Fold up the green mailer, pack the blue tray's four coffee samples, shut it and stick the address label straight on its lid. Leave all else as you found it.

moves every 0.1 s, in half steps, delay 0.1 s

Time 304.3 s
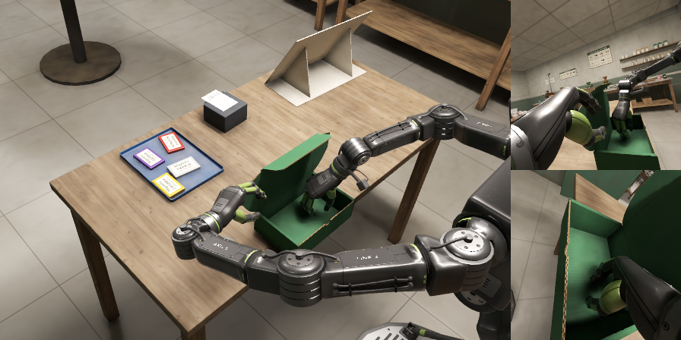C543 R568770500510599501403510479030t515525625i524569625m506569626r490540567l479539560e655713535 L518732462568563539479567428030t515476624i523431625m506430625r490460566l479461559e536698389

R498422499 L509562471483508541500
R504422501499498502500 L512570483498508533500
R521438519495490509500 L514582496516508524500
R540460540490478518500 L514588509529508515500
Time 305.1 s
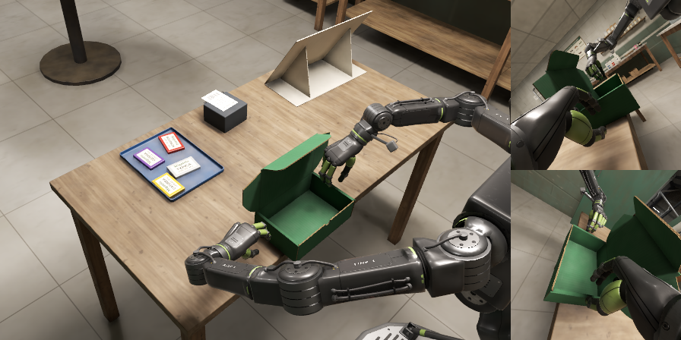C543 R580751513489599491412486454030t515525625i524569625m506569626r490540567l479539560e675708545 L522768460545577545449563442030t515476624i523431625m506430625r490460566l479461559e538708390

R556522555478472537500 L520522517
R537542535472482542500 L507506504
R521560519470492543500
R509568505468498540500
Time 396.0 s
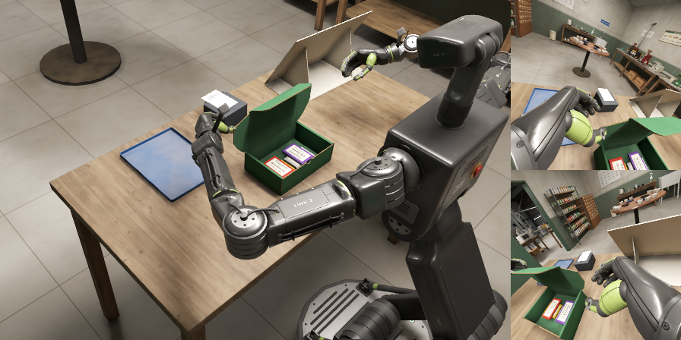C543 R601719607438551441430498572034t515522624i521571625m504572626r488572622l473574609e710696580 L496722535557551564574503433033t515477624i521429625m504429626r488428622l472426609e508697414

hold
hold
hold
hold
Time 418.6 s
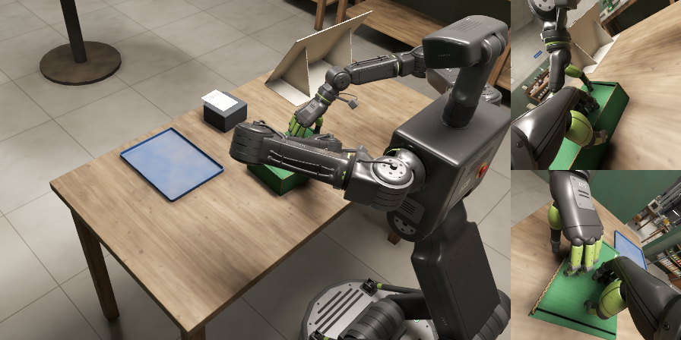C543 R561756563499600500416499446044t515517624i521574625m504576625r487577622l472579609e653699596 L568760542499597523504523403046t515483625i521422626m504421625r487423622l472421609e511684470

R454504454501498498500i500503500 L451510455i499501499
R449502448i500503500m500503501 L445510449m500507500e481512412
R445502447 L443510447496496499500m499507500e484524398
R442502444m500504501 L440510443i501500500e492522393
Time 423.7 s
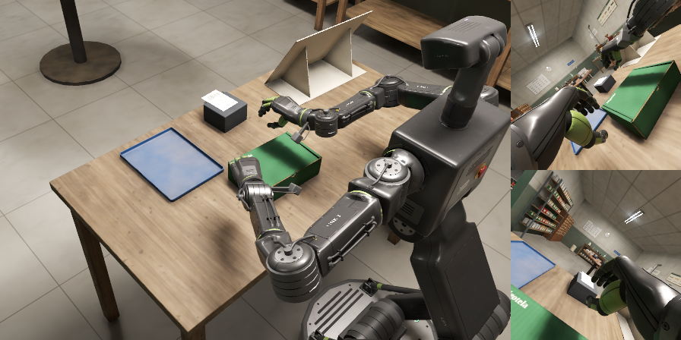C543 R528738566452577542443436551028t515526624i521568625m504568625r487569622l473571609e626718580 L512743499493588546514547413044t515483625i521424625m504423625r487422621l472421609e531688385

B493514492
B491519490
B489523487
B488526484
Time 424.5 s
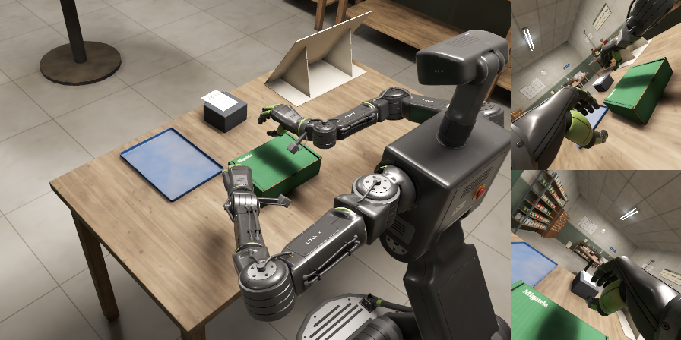C543 R527738555455577546447436555028t515526624i521568625m504568625r487569622l473571609e626718561 L507743490497588547507547412044t515483625i521424625m504423625r487422621l472421609e517688374

B480545474
B478548472
B477551471
B476553469
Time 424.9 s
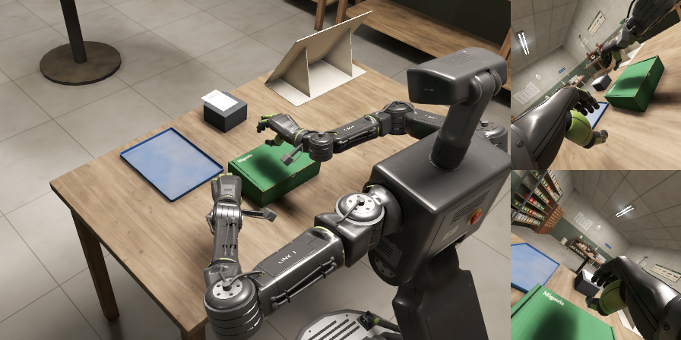C543 R525738543459577549451436559028t515526624i521568625m504568625r487569622l473571609e625718542 L500743480500588547500547412044t515483625i521424625m504423625r487422621l472421609e501688364

B475555468
B474558466
B474560465
B473562464
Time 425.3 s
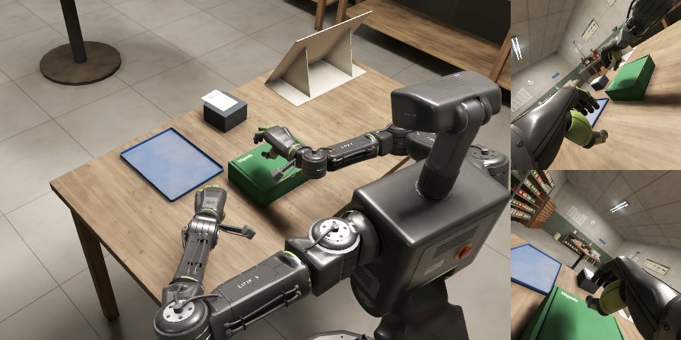C543 R523737529464577553457436563028t515526624i521568625m504568625r487569622l473571609e621718518 L491743469505588546492547412044t515483625i521424625m504423625r487422621l472421609e481688353

B472563464
B472564464
B472564463
B472564462
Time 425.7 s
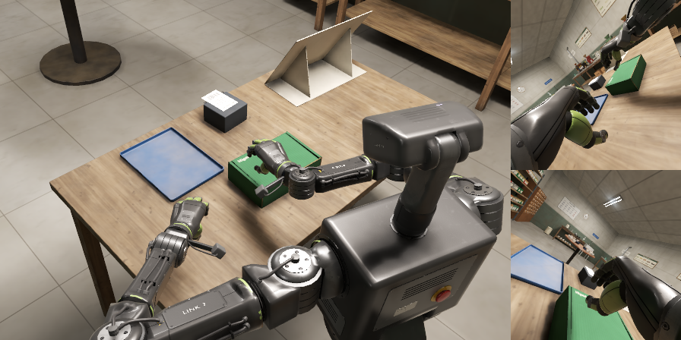C543 R517737513470577557464436568028t515526624i521568625m504568625r487569622l473571609e614718492 L479743457510588546482547413044t515483625i521424625m504423625r487422621l472421609e456688344

B472564462
B472564463
B472564464
B472564464
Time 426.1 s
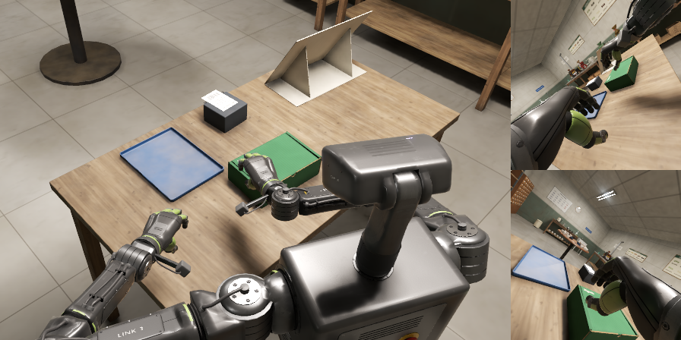C543 R510737499476577560472436571028t515526624i521568625m504568625r487569622l473571609e604718466 L466743447515588544472547416044t515483625i521424625m504423625r487422621l472421609e430688337

B473562464
B473561464
B474559466
B475556468
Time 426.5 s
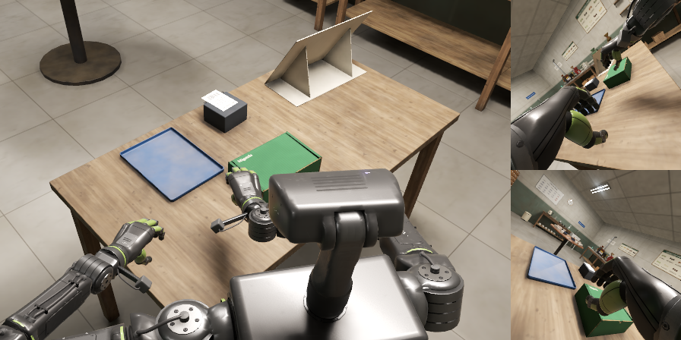C543 R501737485483577562480436574028t515526624i521568625m504568625r487569622l473571609e591718442 L452743438520588542463547420044t515483625i521424625m504423625r487422621l472421609e404688332

B476554468
B477552469
B478549472
B479546474
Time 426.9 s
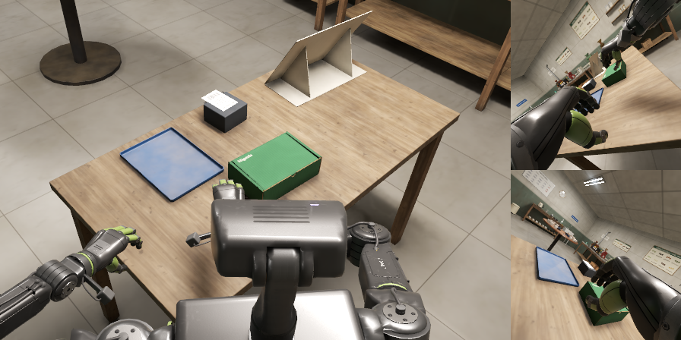C543 R493737473489577563487436576028t515526624i521568625m504568625r487569622l473571609e578718422 L439743432524588540456547424044t515483625i521424625m504423625r487422621l472421609e381688331

B481543475
B482540476
B483536479
B485532481
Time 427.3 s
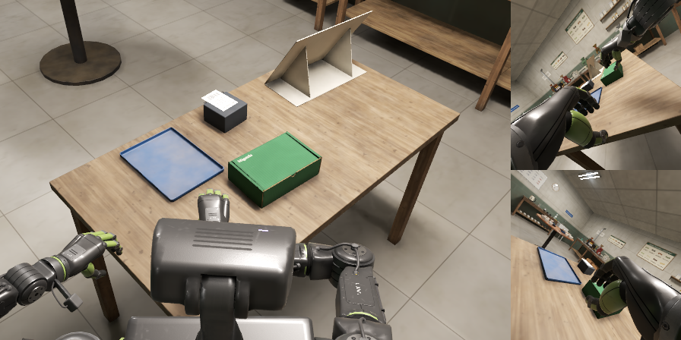C543 R485737465494577564493436576028t515526624i521568625m504568625r487569622l473571609e566718408 L428743427527588538450547427044t515483625i521424625m504423625r487422621l472421609e363688332

B487528484
B489524486
B491520488
B492516490
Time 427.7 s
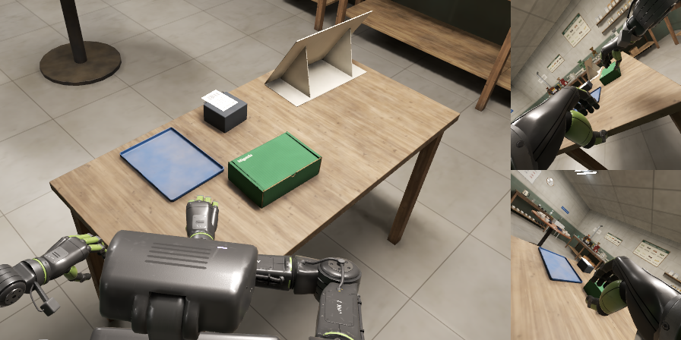C543 R479737460497577564497436577028t515526624i521568625m504568625r487569622l473571609e558718398 L420743425529588537446547430044t515483625i521424625m504423625r487422621l472421609e351688333

B494512493
B496508496
L505498497
B500501499
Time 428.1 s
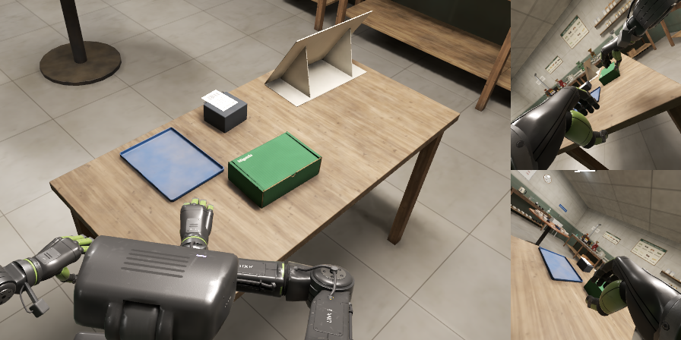C543 R477737457499577564499436577028t515526624i521568625m504568625r487569622l473571609e554718394 L417742424530588536445547431044t515483625i521424625m504423625r487422621l472421609e345688334

B501503498
B500506496
B500509494
B500512492
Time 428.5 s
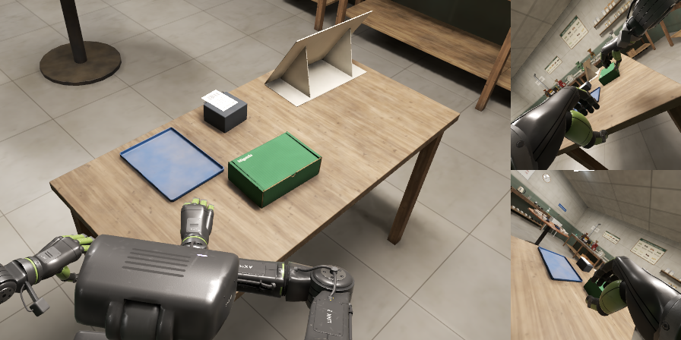C543 R477738458499577564499436577028t515526624i521568625m504568625r487569622l473571609e553718394 L417742425529588536444547431044t515483625i521424625m504423625r487422621l472421609e344688334

B500515491
B500518489
B500520488
B500522486
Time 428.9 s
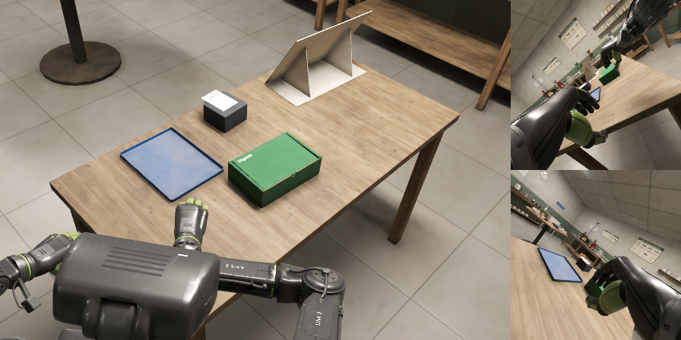C543 R474737458501577564501436577028t515526624i521568625m504568625r487569622l473571609e548718392 L413743427531588535443547433044t515483625i521424625m504423625r487422621l472421609e338688339

B500525484
B500528482
B500531481
B500533480
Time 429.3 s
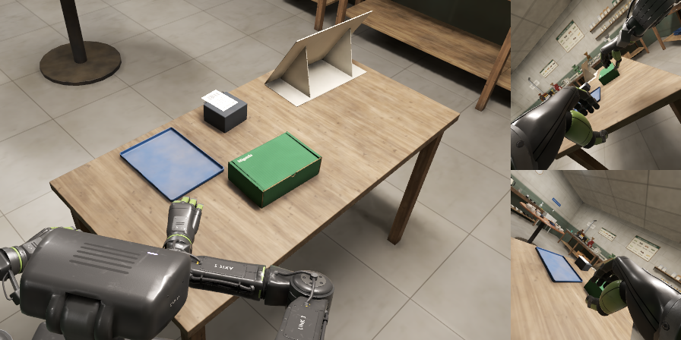C543 R470737459504577564505436576028t515526624i521568625m504568625r487569622l473571609e541718390 L408743431532588534439547436044t515483625i521424625m504423625r487422621l472421609e329688346

B500535478
B500537477
B501539476
B501541474
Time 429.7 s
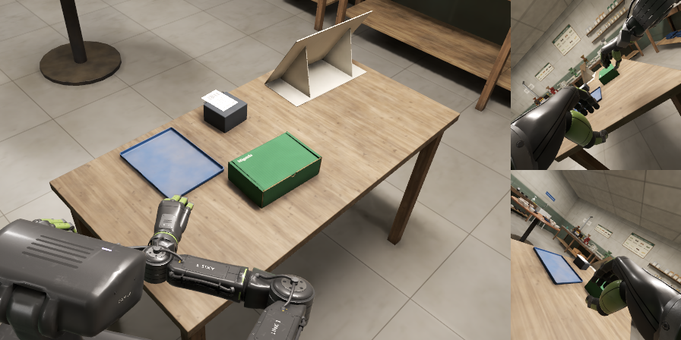C543 R464738461508577564510436576028t515526624i521568625m504568625r487569622l473571609e530718387 L400743436534588532435547440044t515483625i521424625m504423625r487422621l472421609e316688357

B500544472
B500546471
B501547470
B501549469
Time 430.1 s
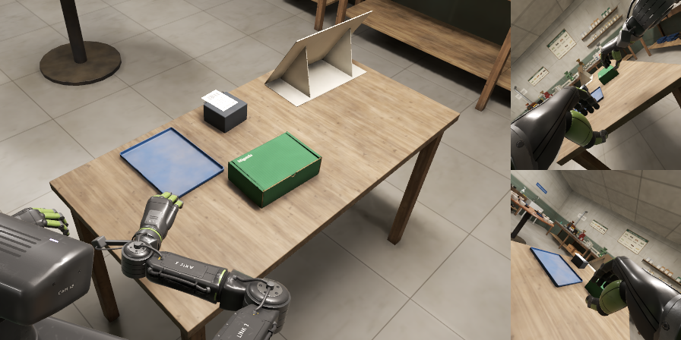C543 R457738463513577563516436575028t515526624i521568625m504568625r487569622l473571609e517718384 L392743444537588529431547445044t515483625i521424625m504423625r487422621l472421609e301688372

B501552468
B501553467
B501554466
B501556465
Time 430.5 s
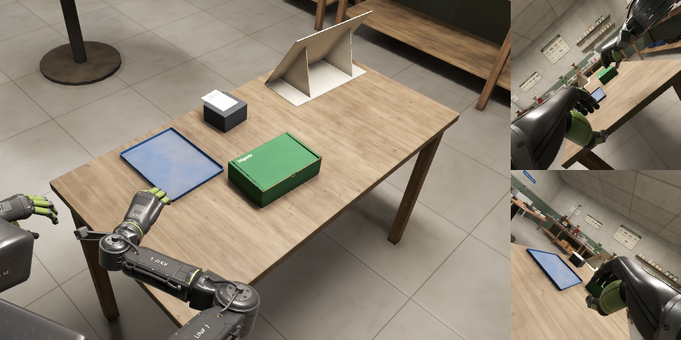C543 R449738467519577561523436573028t515526624i521568625m504568625r487569622l473571609e502718383 L382743455540588525426547452044t515483625i521424625m504423625r487422621l472421609e285688392

B501557464
B501558463
B501560463
B501561462
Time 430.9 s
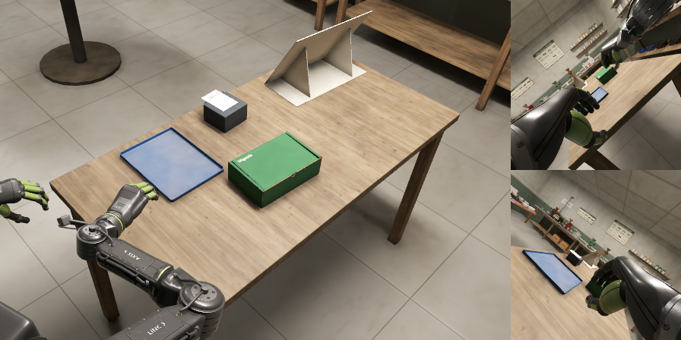C543 R441737472526577559531436570028t515526624i521568625m504568625r487569622l473571609e484718383 L373743467542588520421547461044t515483625i521424625m504423625r487422621l472421609e270688415

B502562461
B502563461
B501564460
B501564460
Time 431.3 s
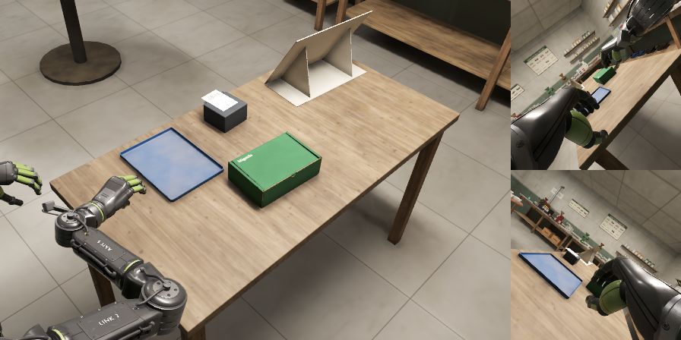C543 R433737479533577555539436566028t515526624i521568625m504568625r487569622l473571609e465718385 L365743482544588515417547470044t515483625i521424625m504423625r487422621l472421609e256688442

B502564460
B502564460
B502565459
B501565459
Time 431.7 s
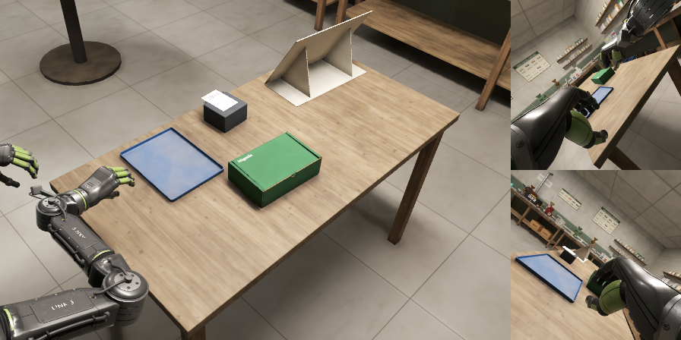C543 R425737487539577551547436561028t515526624i521568625m504568625r487569622l473571609e445718389 L358743498546588510414547481044t515483625i521424625m504423625r487422621l472421609e245688472

B501565459
B502565459
B502565459
B502565459
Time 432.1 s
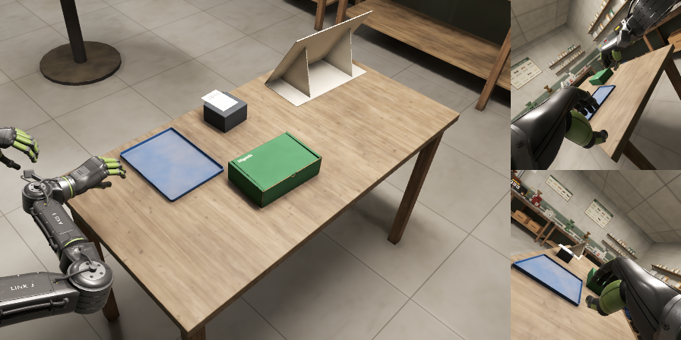C543 R418737495545577546554436554028t515526624i521568625m504568625r487569622l473571609e426718396 L353742515547588504412547492044t515483625i521424625m504423625r487422621l472421609e238688503

B501564460
B501564460
B501563461
B502562461
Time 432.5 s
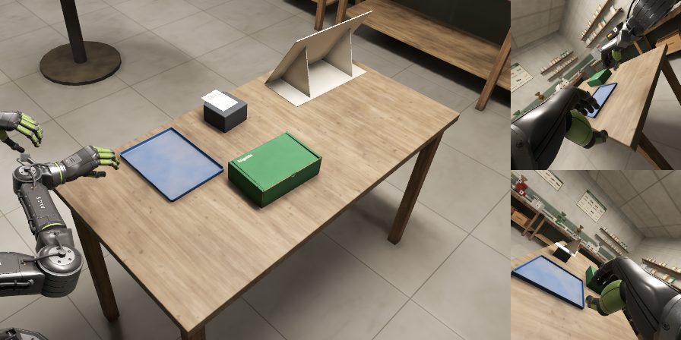C543 R413738504550577541560436548028t515526624i521568625m504568625r487569622l473571609e409718405 L350743530547588499412547501044t515483625i521424625m504423625r487422621l472421609e234688534

B502561462
B501560462
B501559463
B501557464
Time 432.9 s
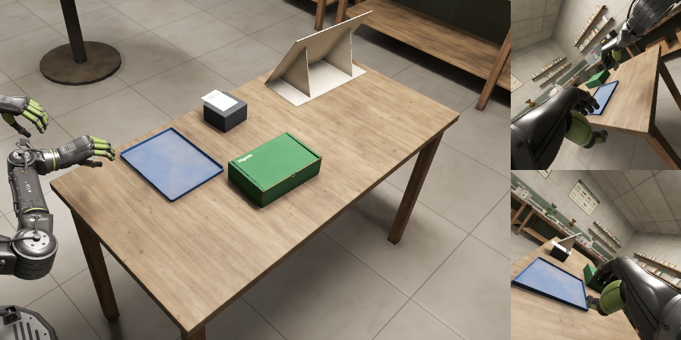C543 R408738515555577534565436540028t515526624i521568625m504568625r487569622l473571609e393718416 L350743549546588493412547513044t515483625i521424625m504423625r487422621l472421609e235688565

B501556465
B501555466
B501553467
B501551468
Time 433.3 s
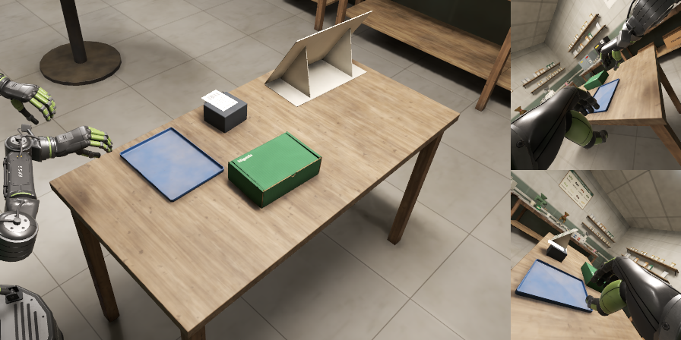C543 R405737524558577528569436533028t515526624i521568625m504568625r487569622l473571609e379718428 L350743564545588488414547522044t515483625i521424625m504423625r487422621l472421609e238688593

B501550469
B501548469
B501546470
B501545472
